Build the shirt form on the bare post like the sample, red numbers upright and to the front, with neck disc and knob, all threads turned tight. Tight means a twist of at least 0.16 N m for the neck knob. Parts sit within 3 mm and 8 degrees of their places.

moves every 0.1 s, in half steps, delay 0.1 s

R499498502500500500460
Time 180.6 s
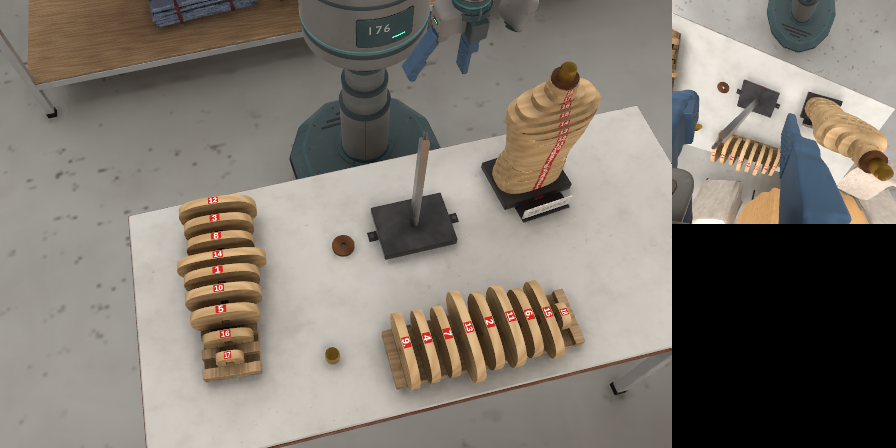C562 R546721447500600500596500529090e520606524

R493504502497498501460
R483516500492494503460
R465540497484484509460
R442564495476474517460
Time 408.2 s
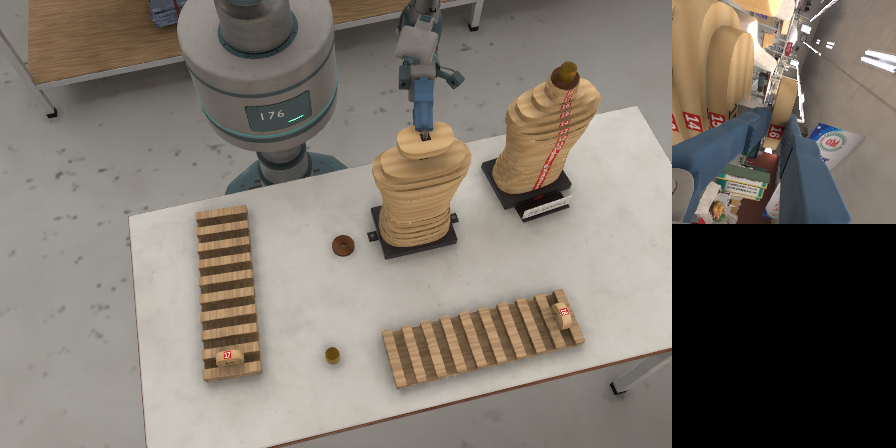C562 R530734421495500400500400500017e528641487

R497508501
hold
hold
hold
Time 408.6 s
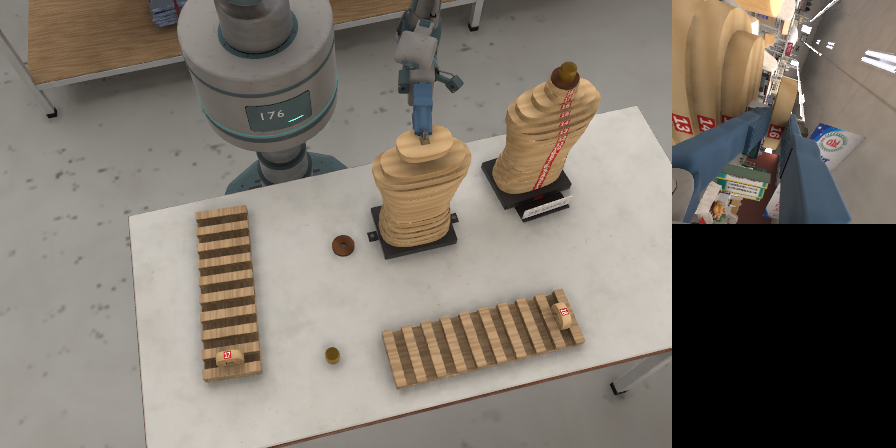C562 R529736421495500400500400500017e529642487

R497496501500500500510
R497498501500500500506
hold
hold
hold
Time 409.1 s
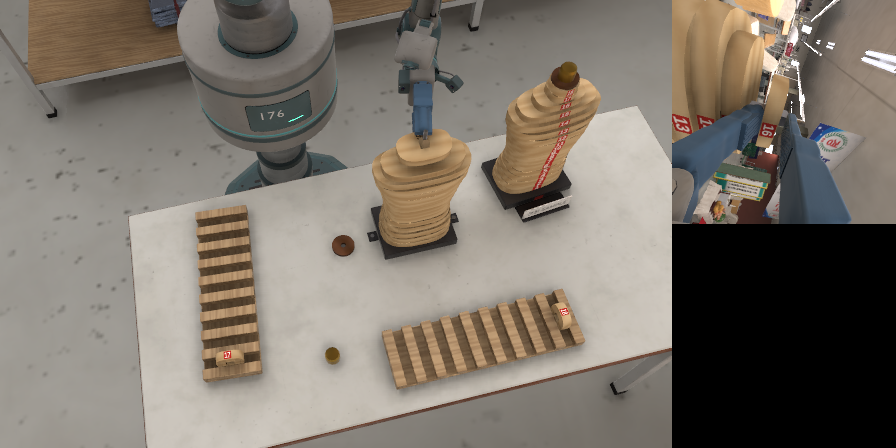C562 R530737421495501400500400499026e529642487

R497494503
hold
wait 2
R498494512
R498494523
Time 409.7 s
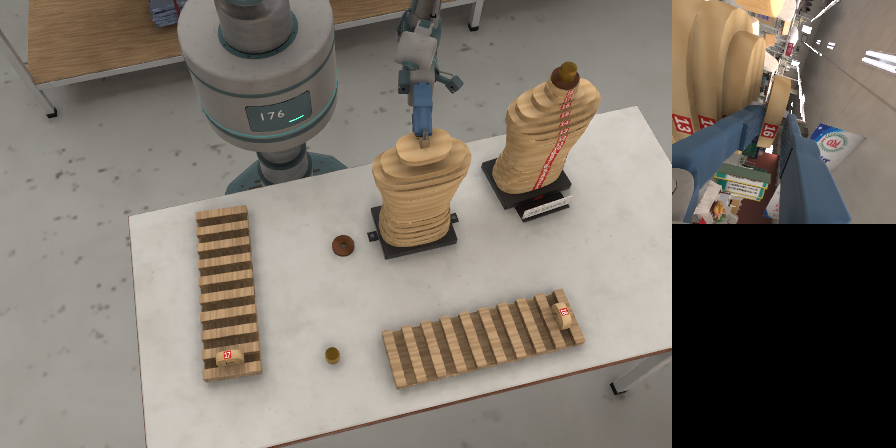C562 R529737421495500400500400500025e529642488

R496492539499500502500
R490488548504504506500
R474476535516512519500
R455466506528520532500
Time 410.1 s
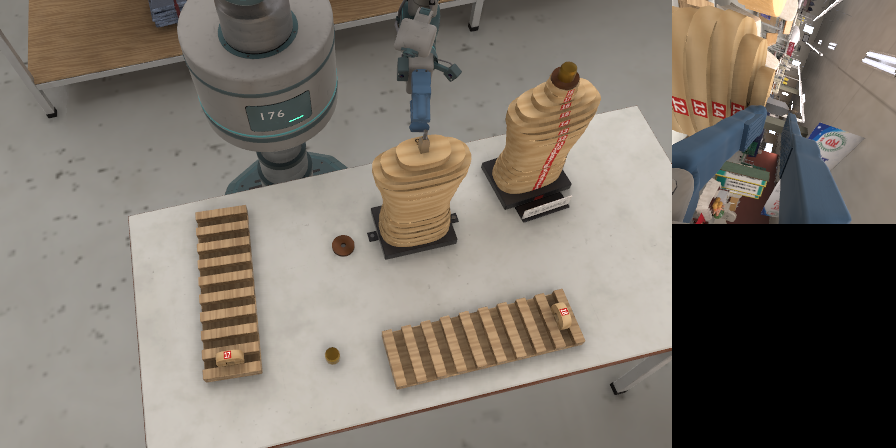C562 R528734430492504400506400495023e527637495

R439466470542520542500
R432474443552516548500
R430492421557508548500
R432510405558498544500
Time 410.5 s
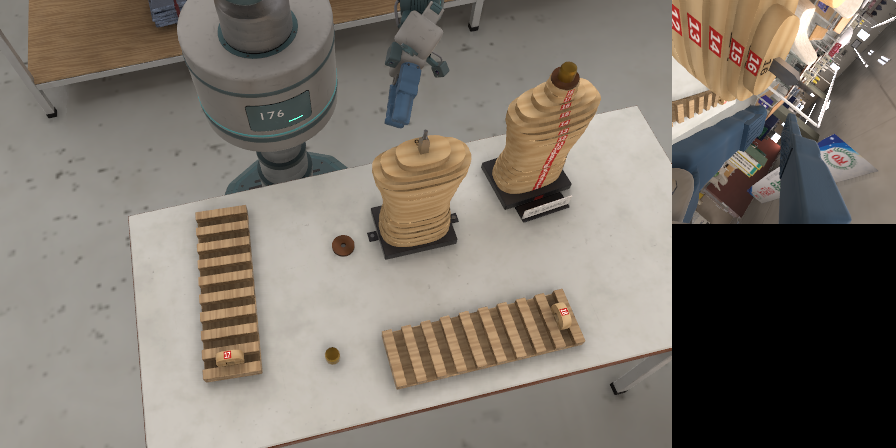C562 R515730419476532408535415461023e505618485

R432528394556486539500
R433540390552476531500
R433552392548472525500
R434558395545468517500
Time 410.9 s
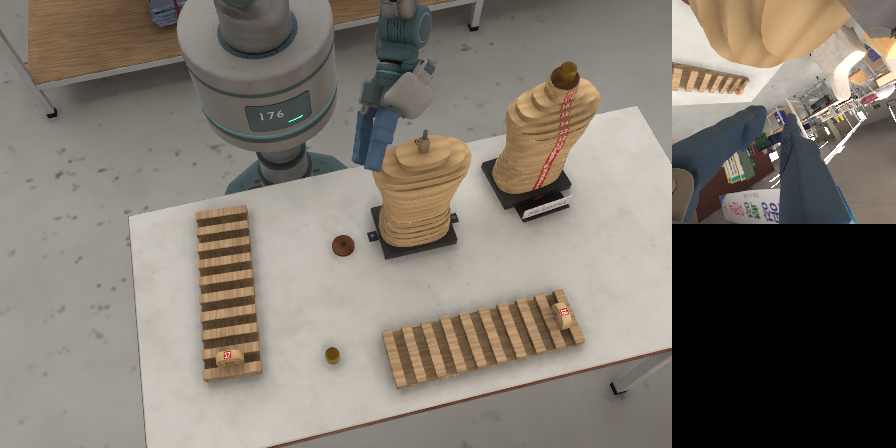C562 R501738396476558422559445441023e488612469

R432564398542466512500
R429566401540464507500
R427570407539462504500
R425570411537460499500
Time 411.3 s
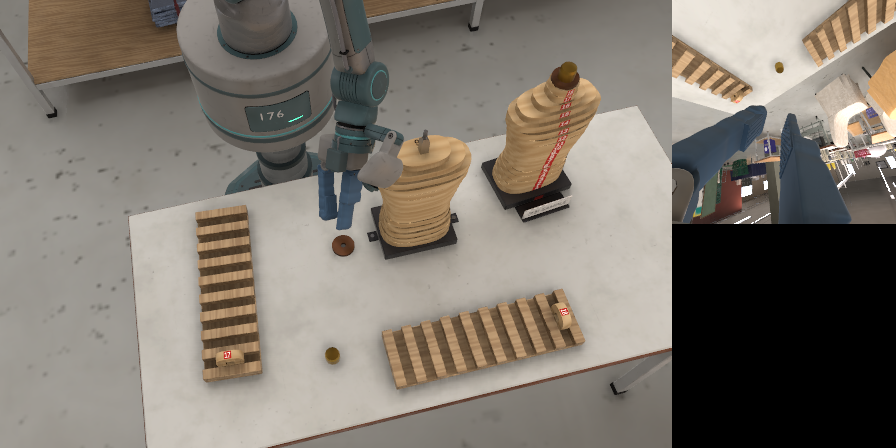C562 R487751375489577438577467445023e475615451

R421572416536458497500
R418572419535456499500
R416572424534454500500
R415570431534452500500
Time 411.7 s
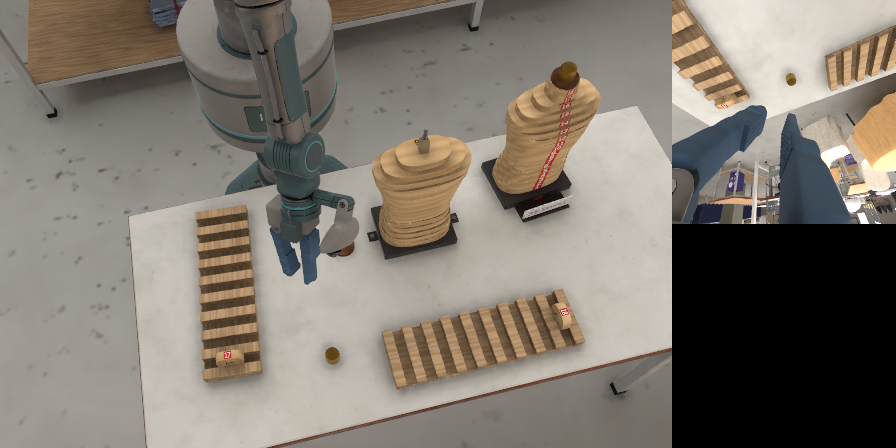C562 R470767357506591458591478465023e459626431

R413570436535450505500
R409570437534448511500
R409568443533450515500
R410562450531454521500
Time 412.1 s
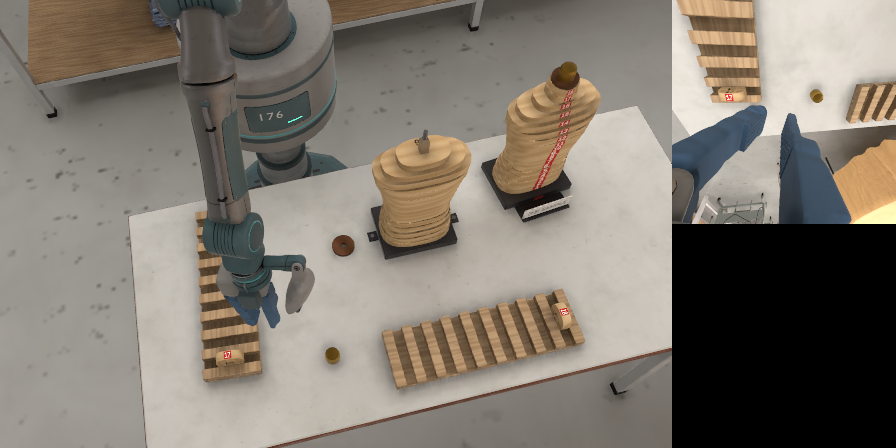C562 R451782344510598486599490497023e446645415

R430546466524464520500
R454530480516476515500
R481512493507490509500
hold
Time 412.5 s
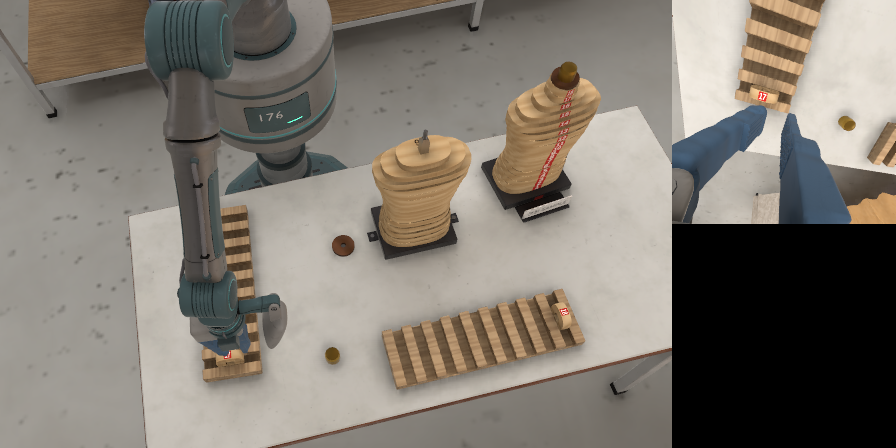C562 R439789339501600500599499515023e443658407

R502496501499500502500
hold
R501498503
R503498503500500500540
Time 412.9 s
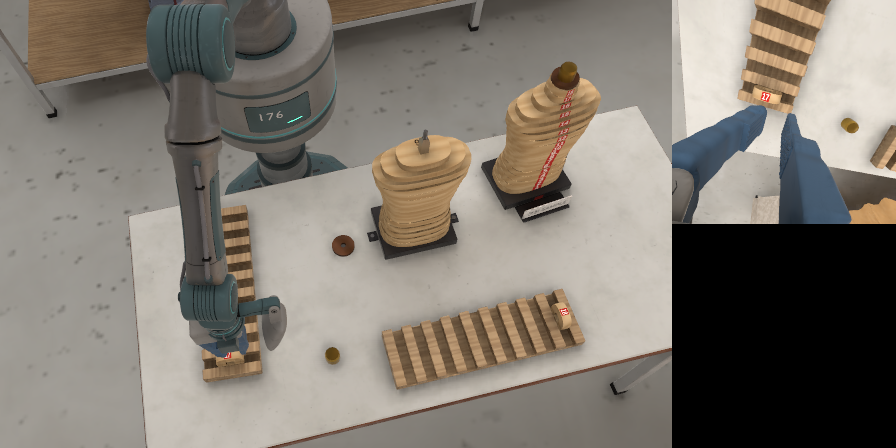C562 R439789338500600500599500515023e443658407

R502502505500500500540
R500510504500500500540
R498522510500500500540
R498532512498502499518
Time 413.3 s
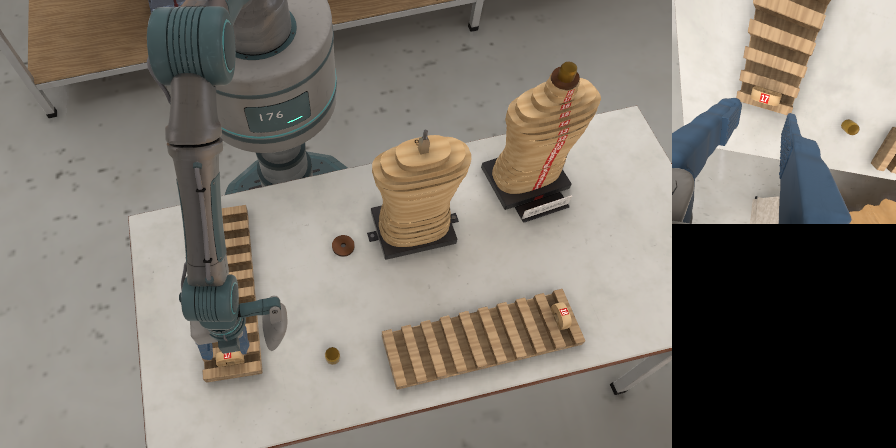C562 R439792339500600500599500515066e443660407

R498540516
R495542517
R494542515
R495540513
